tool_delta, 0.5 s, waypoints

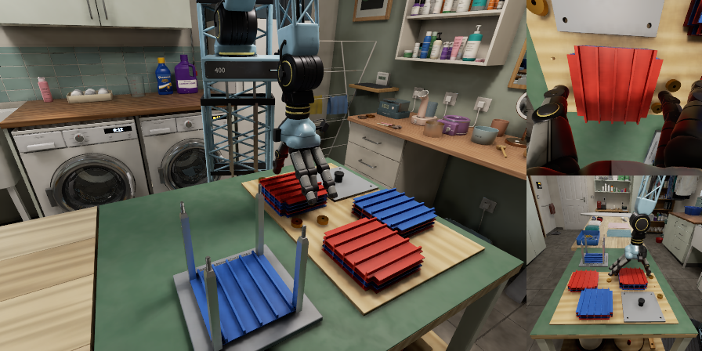R 87 345 676, 1 100 0, 46 -1 -89, 152, tips 0 -92 176, 30 124 157, 0 91 178, -30 123 159. Base. Camera 413, 0 44 90, 100 -1 0

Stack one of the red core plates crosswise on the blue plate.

R500500512500500501500t500501500i500500500r500503497 B501500500
